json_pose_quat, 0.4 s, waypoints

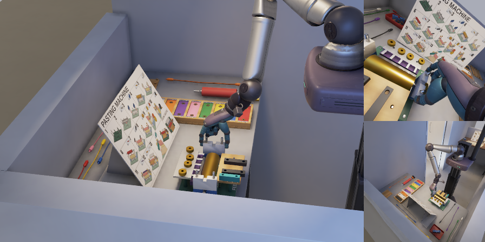R 435 -41 94, 0 12 -99, 100 -1 0, 47, tips 15 4 125, 15 89 126, 6 45 63, -10 43 56, -22 42 51. Base. Camera 221 1437 1156, 18 -82 -54, -98 -20 -3
{"arm": {"position": [0.435, -0.041, 0.094], "rotation": [0.043, -0.708, -0.703, -0.042], "gripper": 0.047, "thumb": [0.015, 0.004, 0.125], "index": [0.015, 0.089, 0.126], "middle": [0.006, 0.045, 0.063], "ring": [-0.010, 0.043, 0.056], "little": [-0.022, 0.042, 0.051]}, "base": [0.000, 0.000, 0.000]}

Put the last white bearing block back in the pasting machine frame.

{"arm": {"position": [0.435, -0.041, 0.099], "rotation": [0.045, -0.708, -0.703, -0.043], "gripper": 0.053, "thumb": [0.014, 0.000, 0.125], "index": [0.015, 0.094, 0.126], "middle": [0.006, 0.044, 0.063], "little": [-0.021, 0.041, 0.052]}, "base": [0.001, 0.000, 0.000]}
